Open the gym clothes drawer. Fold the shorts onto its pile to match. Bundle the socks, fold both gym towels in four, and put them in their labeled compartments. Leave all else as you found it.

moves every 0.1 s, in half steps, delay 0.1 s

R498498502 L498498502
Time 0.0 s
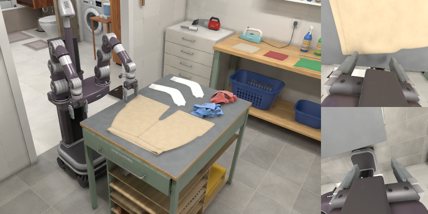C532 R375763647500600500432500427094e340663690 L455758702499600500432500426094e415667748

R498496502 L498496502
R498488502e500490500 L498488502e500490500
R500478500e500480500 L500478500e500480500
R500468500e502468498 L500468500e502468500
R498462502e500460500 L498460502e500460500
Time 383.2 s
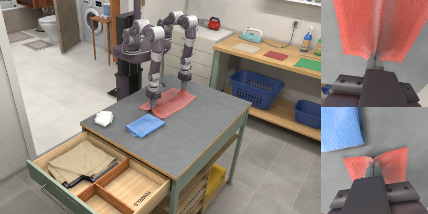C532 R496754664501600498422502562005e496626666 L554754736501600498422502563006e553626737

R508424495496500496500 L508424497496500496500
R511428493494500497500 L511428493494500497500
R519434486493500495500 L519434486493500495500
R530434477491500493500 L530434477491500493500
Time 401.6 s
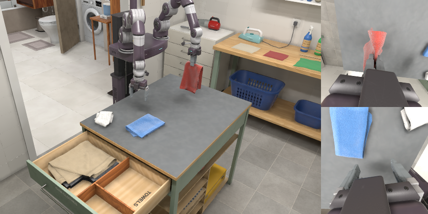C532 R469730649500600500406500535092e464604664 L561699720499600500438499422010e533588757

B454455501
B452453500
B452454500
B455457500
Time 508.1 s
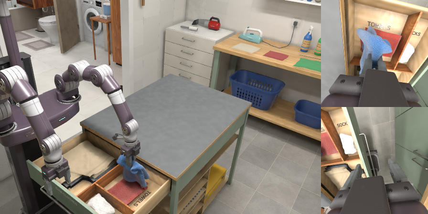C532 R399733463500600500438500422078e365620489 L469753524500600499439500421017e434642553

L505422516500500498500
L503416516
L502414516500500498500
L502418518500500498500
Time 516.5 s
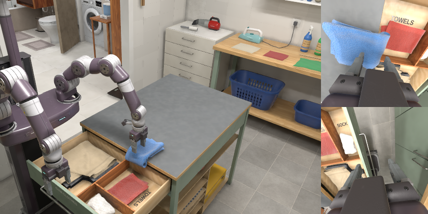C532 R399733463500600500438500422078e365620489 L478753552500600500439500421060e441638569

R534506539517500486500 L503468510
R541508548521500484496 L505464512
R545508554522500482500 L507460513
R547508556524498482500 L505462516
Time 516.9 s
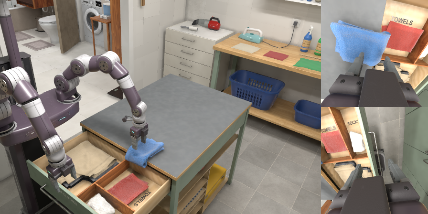C532 R406734470508599510438513423074e366622490 L478747554500600500439500421060e440634571

R548510558524498482500 L506464518
R550510558524500480496 L505468516
R550512558524500480500 L507470515
R550512558524500480500 L507472515
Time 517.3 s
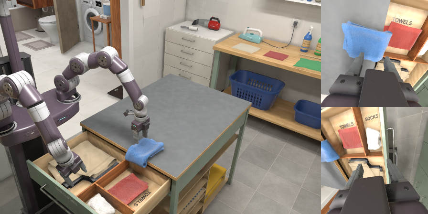C532 R416737482520594527442534426070e370626490 L480740557500600500439500421060e438629574

R550512558522500482500 L508476517
R550514558522500482500 L508478517
R550516560522500482500 L510478517
R550516560522500482496 L510478517
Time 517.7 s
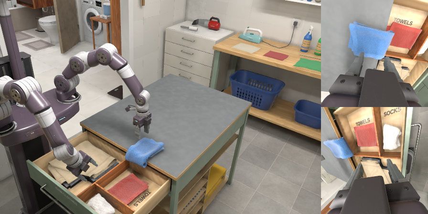C532 R427740494532585541447552433070e375633490 L482735561500600500439500421060e437626577

R550518560522500482500 L510480517
R550520560522500482500 L508480519
R552520561522500482500 L510482519
R552522561522502482500 L510484519
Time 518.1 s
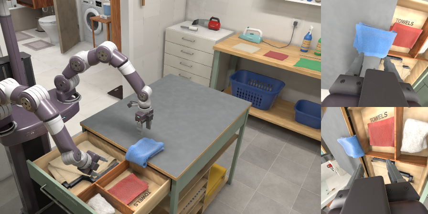C532 R438744507541574554455568442066e381643492 L485731565500600500439500421060e437625579

R552522559522502482500 L510486519
R550524558520502482497 L510486519
R541520546517500486500e535550511 L509490515e503504506
R527514536511500489500 L505494512
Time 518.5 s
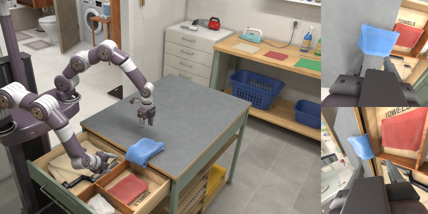C532 R450749519549559564464581453065e387656496 L488728569500600500439500421060e437624582

R514506519507502493500 L501496506
hold
hold
hold
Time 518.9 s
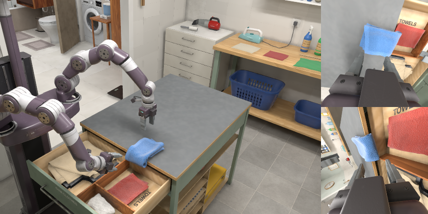C532 R454751524552553567467585458063e391660497 L489728570500600500439500421060e437624583

hold
hold
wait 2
R496496498 L496498498
L496498496
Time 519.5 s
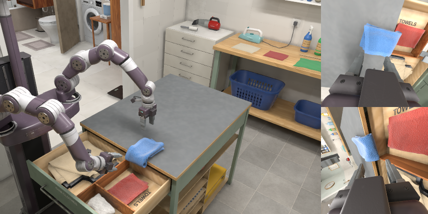C532 R454751524552553567467585458063e391660497 L489728570500600500439500421060e437624583

hold
hold
hold
L498526498
L495560494
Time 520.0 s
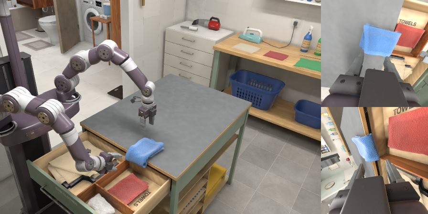C532 R454751524552553567467585458063e390660497 L488728570500600500439500421060e437624582

L495590490
L495604488
L495596490
L493582493
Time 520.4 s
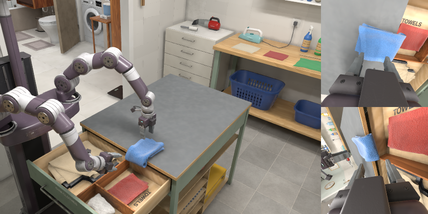C532 R454751524552553567467585458063e390660497 L488745568500600500439500421060e444635580

L495560494
L498544496
L498532498
L498524498
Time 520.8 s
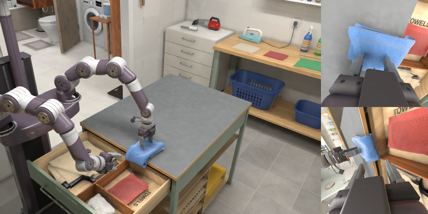C532 R454751524552553567467585458063e390660497 L488759567500600500439500421060e448645578

L496514498
L498506498
hold
hold
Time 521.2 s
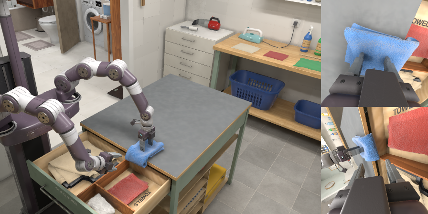C532 R454751524552553567467585458063e391660497 L488762567500600500439500421060e449648578

hold
L500502502
L503500506
L505500508
L505500510
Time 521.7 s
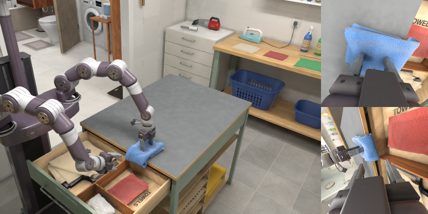C532 R454751524552553567467585458063e390660497 L488762567500600500439500421060e449648578

L505502512
L507502513
L507502513
L507502513
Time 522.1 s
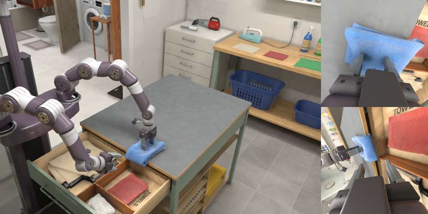C532 R454751523552553567467585458063e390660497 L490762569500600500439500421060e450648579

hold
hold
L498500502
hold
R500500502500500500503
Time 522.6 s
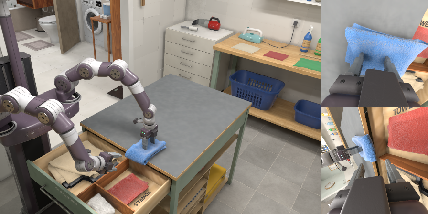C532 R454751524552553567467585458063e391660497 L491762570500600500439500421060e450649580

R507510511 L498494502
R516522525502500498505 L496484502
R528532538 L496474502
R534536545502500498505 L496464502
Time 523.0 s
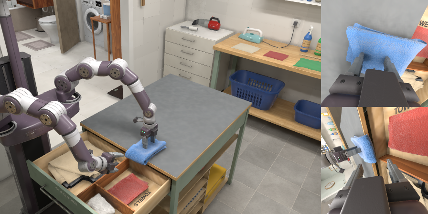C532 R456754527552552567468585459071e392663498 L491760571500600500439500421060e450648581

R535534547504500498500 L496458500
R532528545504500496500 L494456501
R532522543 L494452503
R532520543504502496500 L495448507
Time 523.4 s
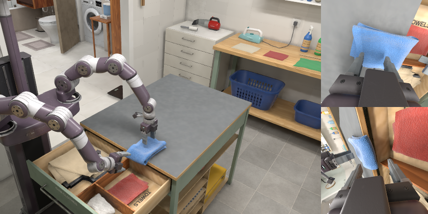C532 R464761537553550569470587461076e395674505 L491752571500600500439500421060e447641581

R532516541504502496500 L495448509
R530514539504500496500 L495450511
R527508534504500498500 L495456509
R523504530504502498500 L497464506
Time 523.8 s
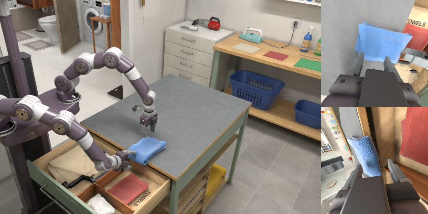C532 R471765545554547570472588463076e397682511 L490742573500600500439500421060e444634583

R519500526 L496470504
R516498523 L494474505
R514500521 L494476505
R514498519 L496480504
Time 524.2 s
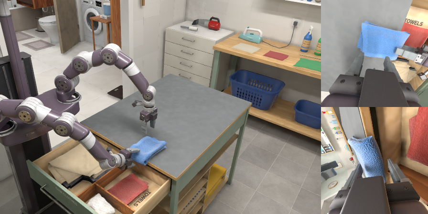C532 R476765551554546570472589464076e397687514 L490736574500600500439500421060e441630584

R512498517 L498484502
R509498513 L498486502
R505498510 L496490500
R503498506 L496494500
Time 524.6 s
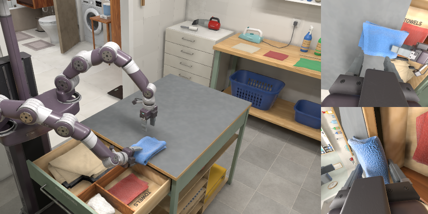C532 R478766554554546570472589464076e397690517 L490733575500600500439500421060e440628585

R498498502
hold
hold
hold
R496492500500500500490
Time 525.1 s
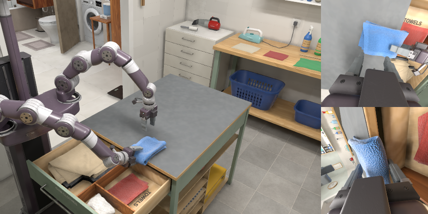C532 R479765555555546570472589464076e397691517 L490733575500600500439500421060e440627585

R496486498500500500483
R496484496
R493484495500500498492
R491486495
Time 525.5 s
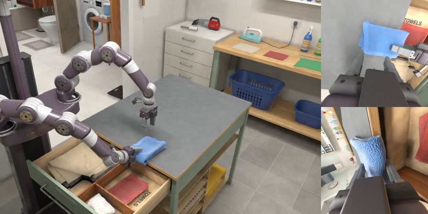C532 R479763554555546570472589464051e397688517 L490733575500600500439500421060e440627585

R491486495500500500491
R491486495
R493484495
hold
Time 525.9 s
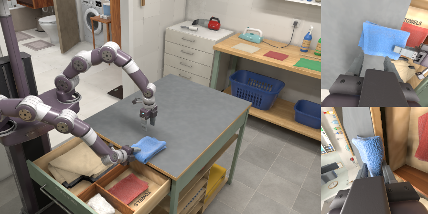C532 R477761553555546570472589464042e398685516 L490733575500600500439500421060e440627585

hold
hold
hold
R496502500500500500484
R496506498500500500472
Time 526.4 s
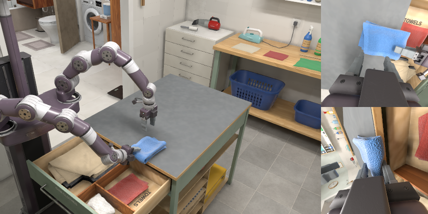C532 R477760553555546570472589464042e398683516 L490733575500600500439500421060e440627585

R496510498
R496508498
R498504498
R498500498500500500495
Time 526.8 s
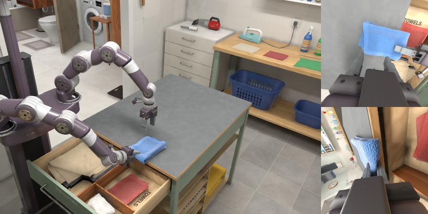C532 R477762553555546570472589464018e397686516 L490733575500600500439500421060e440627585

hold
hold
R496498500500500500490
hold
R496498500500500500494
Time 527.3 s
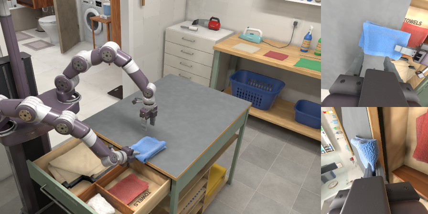C532 R477763553555545570472589464012e397686516 L490733575500600500439500421060e440627585

R498498500500500500494
R498498500500500500494
hold
R496498498
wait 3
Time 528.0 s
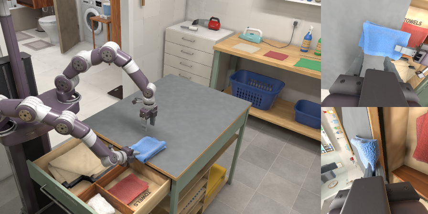C532 R477763552555545571473589464012e397686516 L490733575500600500439500421060e440627585

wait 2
R495500488496500502500
R492500477493500507500
R490502463489500509500
R488502453485500511500
R485504451483500514500
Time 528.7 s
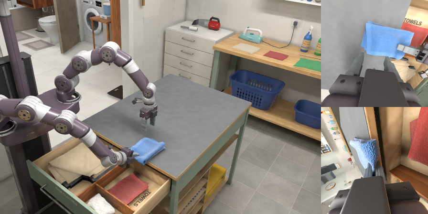C532 R476763548553550568470587460012e397684514 L490733575500600500439500421060e440627585

R486504453483500514500
R484508455483500514500
R484512457483500514500
R482520458483500512500
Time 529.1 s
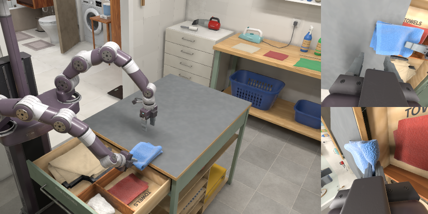C532 R474765538548562562462579451012e398679510 L490733575500600500439500421060e440627585

R482528458485500511500
R480530462485502511500
R481530466485502511500
R481528472487500509500
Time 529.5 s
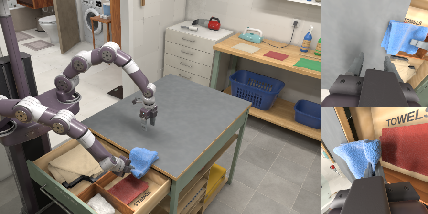C532 R471770529543572555456570443011e397680507 L490733575500600500439500421060e440627585

R484530475489500509500
R484530477489500509500
R484528477489500509500
R482524478489500507500
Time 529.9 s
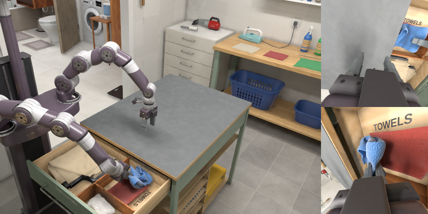C532 R468777524538579549452561438011e397683506 L490733575500600500439500421060e440627585

R480522480491500507500
R480520482493500507500
R482518480492500505500
R482516480492500505500
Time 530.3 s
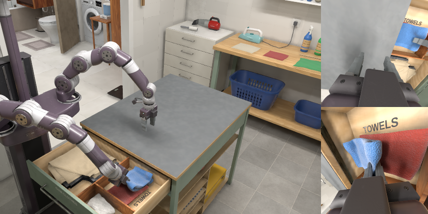C532 R465782520534583544449555434011e397685505 L490733575500600500439500421060e440627585

R480516482494500505500
R480512484494500505500
R482508484
R482506484496500502500
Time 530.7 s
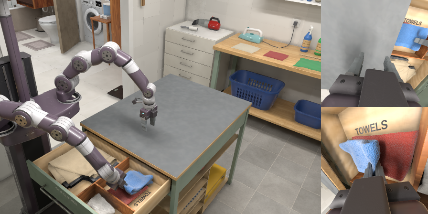C532 R461786516531586541448551432011e396686504 L490733575500600500439500421060e440627585

R482506484
R484504483
R484502483498500502500
R487502487
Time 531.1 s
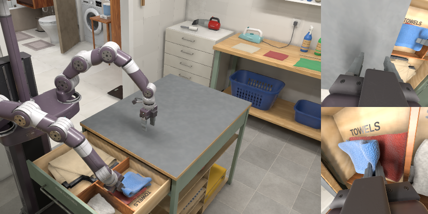C532 R459788512531587540447550431011e396686502 L490733575500600500439500421060e440627585

R489500491
hold
hold
hold
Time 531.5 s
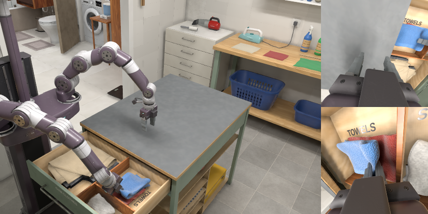C532 R457788510530587539447549431011e395686501 L490733575500600500439500421060e440627585

hold
L479500494
L461504488
R496496498498500500500 L440508480
L427510477
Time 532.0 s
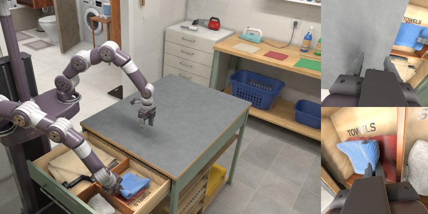C532 R457788510530587539447549431011e395686501 L486733574500600500439500421060e438626584

L421512473
R496498500 L421512473
L423514473
L423514475
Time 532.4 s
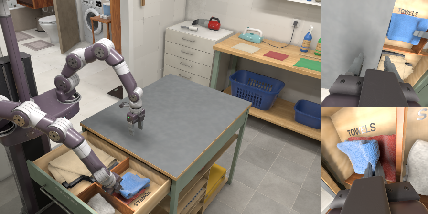C532 R457788510530587539447549431011e395685501 L471736568501600500439501421060e432622580

L438510480
L456504486
L477502494
hold
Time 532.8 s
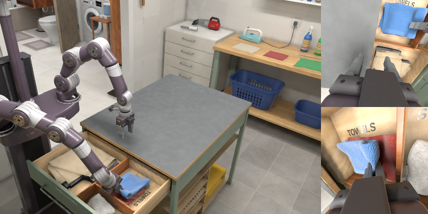C532 R457788510530587539447549431011e395685501 L459739564501600500439501421060e427620577

hold
hold
R496498498498502500519
L496498498
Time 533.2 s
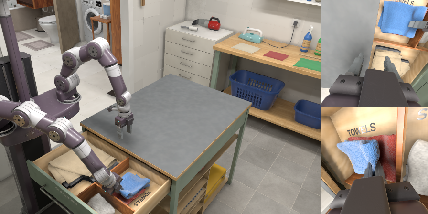C532 R457788510530587539447549431011e395685501 L458739564500600500439500421060e427620577

hold
hold
hold
hold
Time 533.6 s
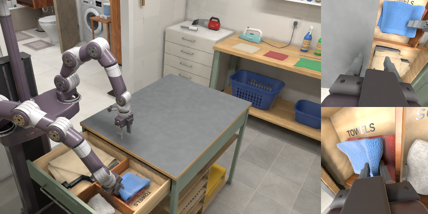C532 R457788510530587538446548431030e395685501 L458739564500600500439500421060e427620576

hold
R498498500
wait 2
R496494498
R496490496
R493484495
R489480493
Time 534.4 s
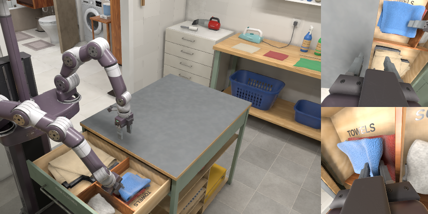C532 R457787510530587538446549431030e396684501 L458739564500600500439500421060e427620576

R489474491
R489474489
R487470487
R485468485500498502500
